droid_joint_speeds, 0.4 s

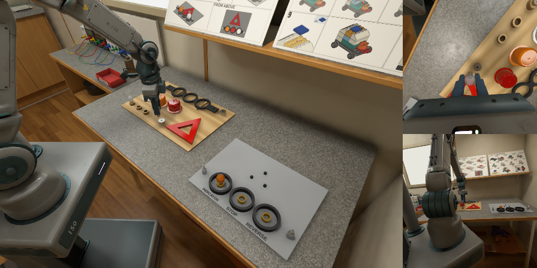R joints -58 23 -8 115 5 42 44, 335 353 882, 0 0 -100, -7 100 0, 23. Torso joints 455. Base. Camera 559 -288 1355, -7 73 -68, 100 5 -5

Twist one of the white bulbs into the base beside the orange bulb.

[0.41, -0.06, -0.12, 0.01, 0.04, 0.06, -0.85, 0.81, 0.000, 0.000, 0.000, 0.000]
